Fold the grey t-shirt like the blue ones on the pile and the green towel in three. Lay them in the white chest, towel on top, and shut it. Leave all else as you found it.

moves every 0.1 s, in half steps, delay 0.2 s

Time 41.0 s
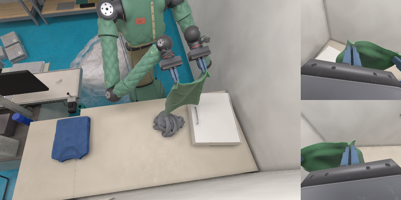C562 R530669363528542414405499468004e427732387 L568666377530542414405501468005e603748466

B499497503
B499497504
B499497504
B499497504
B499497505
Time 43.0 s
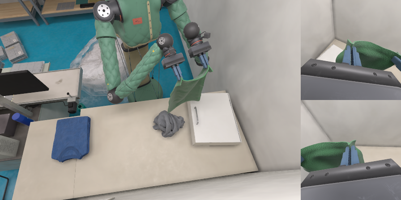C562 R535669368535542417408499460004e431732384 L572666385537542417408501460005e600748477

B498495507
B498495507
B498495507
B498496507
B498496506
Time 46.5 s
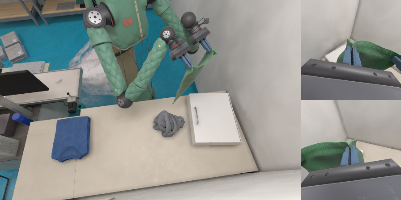C562 R551669388557542430423498436004e446732374 L582666415558542430423501436004e582748511

hold
R501498502
hold
hold
hold
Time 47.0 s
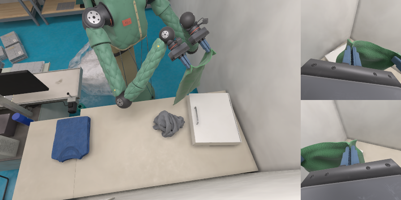C562 R550669388557542430423499436004e446732374 L581666415558542431423501436004e582748511

hold
hold
hold
hold
hold
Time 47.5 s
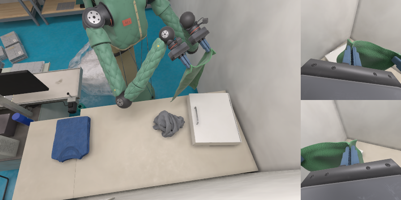C562 R550668388557542430423499436004e446732374 L581666415558542430423501436004e582748511

hold
hold
hold
hold
hold
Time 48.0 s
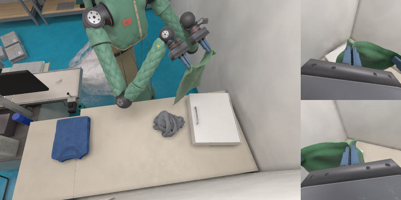C562 R550669388557542430423499436004e446732374 L581666415558542430423501436004e582748511

hold
hold
hold
hold
hold
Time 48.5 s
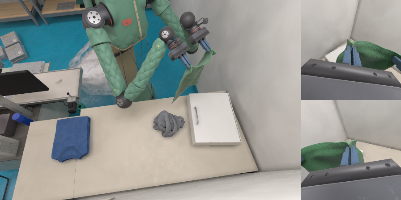C562 R550669388557542430423499436004e446732374 L581666415558542430423501436004e582748511

hold
hold
hold
hold
hold
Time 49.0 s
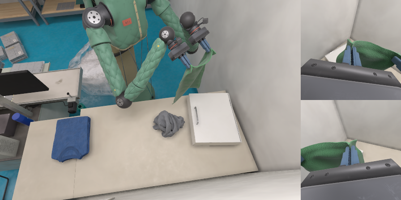C562 R550669388557542430423499436004e446732374 L581666415558542430423501436004e582748511

hold
hold
hold
hold
hold
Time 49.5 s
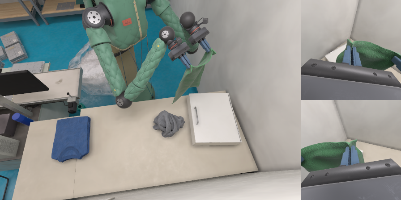C562 R550669388557542430423499436004e446732374 L581666415558542430423501436004e582748511

hold
hold
hold
hold
hold
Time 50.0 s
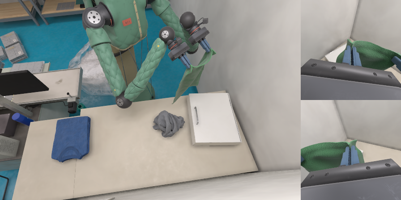C562 R550669388557542430423499436004e446732374 L581666415558542430423501436004e582748511

hold
hold
hold
hold
hold
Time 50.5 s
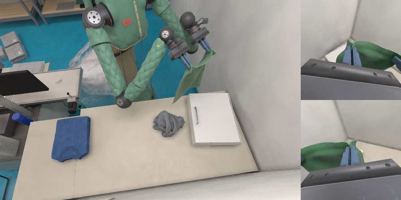C562 R550669388557542430423499436004e446732374 L581666415558542430423501436004e582748511

R501498502500500500500 L499496502500500500500
R515498500504504501500 L518498495504504501500
R532498499508510502500 L540500487507510504500
R552500499511514505500 L565504480509514505500
R564500503511516505500e569472515 L576506477511516505500
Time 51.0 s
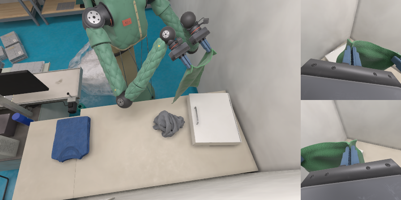C562 R551669388556543429422499437004e448731375 L583666414557543430422502437004e583747512

R556496507509514505500e534420464 L566502483511514505500
R532498504508508502500e489378421 L541498490507510504500
R514496496508508502500e479380425 L524496491506508502500
R508498494508508502500e491410453 L518496489504508501500
R518496497506508502500e506428473 L524496489504508501500
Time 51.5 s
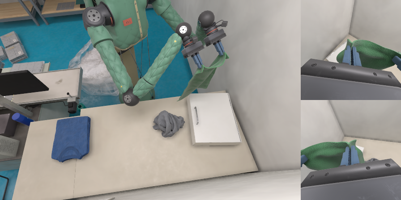C562 R566669388545551427415500448004e458714369 L601668409545553428415502448004e588743515

R537498501510510503500e522418482 L546502487507512504500
R558500501513516506500e540396487 L571504480510516507500
R569500500515518507500e547392496 L585504476514520509500
R569502500515520507500e557412511 L587506474515522507500
R565502499515520505500e559430520 L582508473513522506500
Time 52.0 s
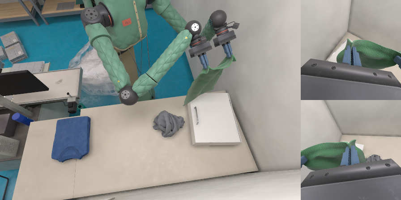C562 R575670387535559427410501457004e463687361 L612669405536559428410502457004e593739516

R555508498515520505500e557448526 L571512474513520506500
R541524496515516505500e544462522 L554524473515516507500
R530544492516512503500e529472515 L540544472515512505500
R516564488516510503500e508470502 L523564474514510502500
R506580487516508503500e502466499 L508580473514510502500
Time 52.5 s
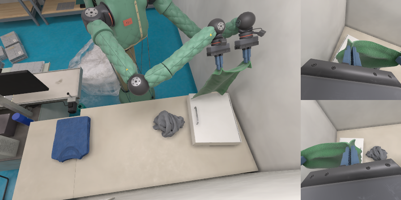C562 R593674386518570431403500475004e476668365 L634674397518571432403500475004e600729514

R502590486516508501500e499476498 L502590473514508502500
R500590485516508501500e505516504 L503588476514508502500
R500592485516508503500e508552509 L503594476515508500500
R502592488514508502500e509562511 L504592474515508500500
R502592488514508502500e509562513 L501592475514508502500
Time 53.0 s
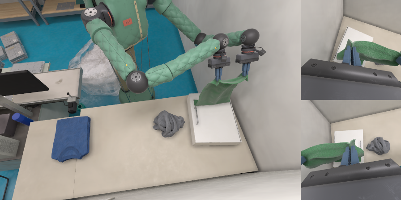C562 R597696382510580441401500483004e475662364 L639696390510580441401500483004e598732514

R500594487515508500500e507564512 L500592479514508502500
R497590489515506500500e503558511 L499590483514506502500
R497592489514502502500e502560513 L498590487514502502500
R499592491512500502500e504558516 L497588489513500500500
R496596493513500500500e503562518 L497594491513500500500
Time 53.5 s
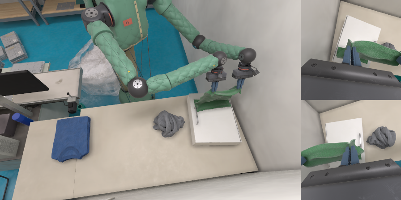C562 R598723379505587452401500490004e474678365 L641724383505587452401499490004e595735513

R497590491513500500500e503558518 L499592491513500500500
R499592491513500500500e506556521 L497592491512500502500
R499596491515500500500e507564525 L497594491514500502500
R499592491513500500500e508568530 L499590491515500500500
R496592486512500502500e509566532 L498592487513502500500
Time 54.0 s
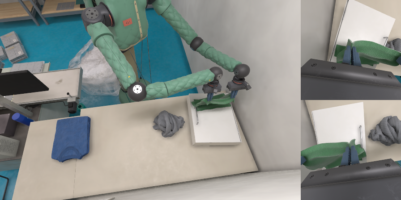C562 R598750376504593463401500489004e472692368 L641750380504593463401500489004e591739512

R498588480512500502500e512552531 L498586480513502500500
R497582468511500499500e515536526 L499580468508500500500
R500572454 L498570453
R500562439 L500564439
R501558429498500499500 L499556429
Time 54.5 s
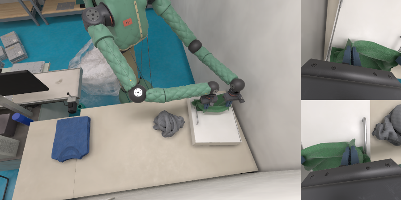C562 R598776370502597474401499489004e471707373 L641776375502596474401499490004e586740504

R501546421494500498500 L499544420494500498500
R499538414488502498500 L497538413490500497500
R497528422486502498500e536502526 L496526424489500496500
R497518436490500499500e539496524 L495514440488500498500
R498504460492500500500 L496504465
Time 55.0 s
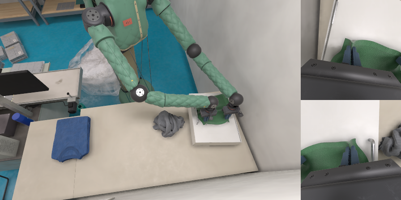C562 R600792350503596471401500489004e473711377 L643792354502596471401499490004e579731483

R498496487496500499500 L495494490
L496496501
hold
hold
R499500502500502500540 L497496503500500500540
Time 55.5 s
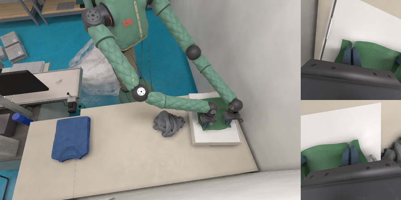C562 R600794340504594466401500489004e475710377 L642795345503594466401500489004e576724474

R498498501500502500540 L496496505500500500540
R498498501500500500540 L496494505498500499533
R498496501500500500522
hold
hold
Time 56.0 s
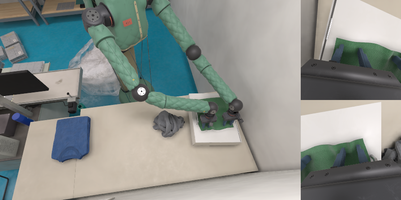C562 R600795340503594466401500490043e475710377 L642795345503594466401500489044e576724474

hold
hold
R496474505 L496472507
R495448509 L495446511
R490424514 L491424514
R481416519500500500535e493472483 L484412518500500500535
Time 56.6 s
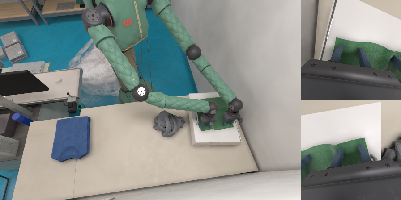C562 R600793341503594466401500490044e475709377 L642793345503594466401500489045e576726475

R464418520504496499500e477476474 L473418525504500499500
R447434522508492500500e459486471 L459434531508502500500
R426456523510490503500e445494468 L445450536510502501500
R413466526511490504500e433500467 L433462540511500504500
R406472528513490504500e428502470 L430468545511500504500
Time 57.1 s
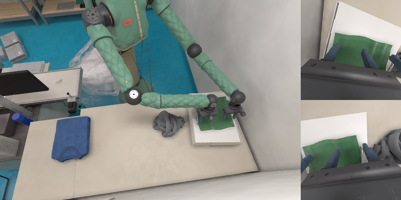C562 R592774346505595468401500487079e463702366 L637774351504595469401501490079e580731485

R403472529513488504500e423502472 L431466548512500502500
R405472530512488502500e422504476 L431466548512500502500
R405474530511488504500e425502479 L431468548512500502500
R403474531513488504500e424498481 L429470547514500502500
R403472529513488504500e426496483 L429468547514500502500
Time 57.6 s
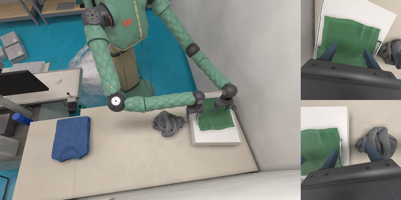C562 R568765352505597478403500476079e439701356 L619764363503598478401500490080e580739494

R406476528513488504500e426496488 L430472543512500502500
R406480528513488504500e426496490 L431474542511502504500
R404488525510486503500e423496493 L430480537510504503500e501500498
R401496522507482504500 L428488530508508500500e519486506
R402502518507480504500 L428492522506510500500e532474506
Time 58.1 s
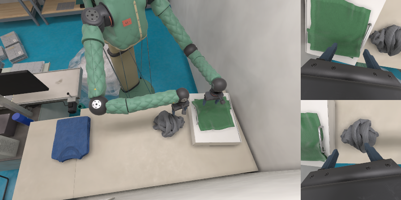C562 R542759359504599490406500465079e414698350 L600756375502599489401501490080e578745498

R400508518505480504500 L427496519506510502500e534468504
R401510516505480504500 L425500519506510502500e534464500
R402508514505480504500 L428498518506510502500e533460495
R401508516505480504500 L428500518506510502500e530460490
R403508516505480504500 L428498518506510502500e529456488
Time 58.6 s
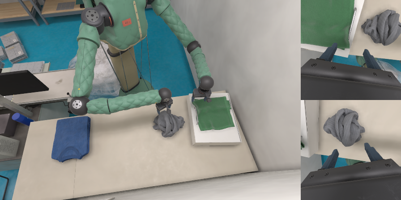C562 R514760363503600496414500448079e388696350 L579755380501600495400501498080e586740503

R421506513503484503500 L441498515505510504500e525458487
R441504509503488503500 L457498512503508503500e519464485
R470500508 L477498508e509480486
hold
hold
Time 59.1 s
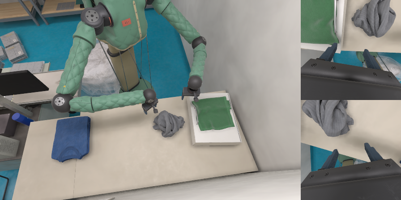C562 R491763366501600500424500435079e366691353 L562755384501600500400501507080e594729503

hold
hold
hold
R497496503 L496496505
R495498503 L494498505
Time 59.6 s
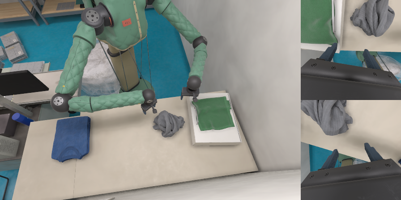C562 R490763366500600500424500435079e366691353 L562755384500600500400500507080e595729503

R497498503 L497498503
hold
hold
hold
B500500496
B501501483
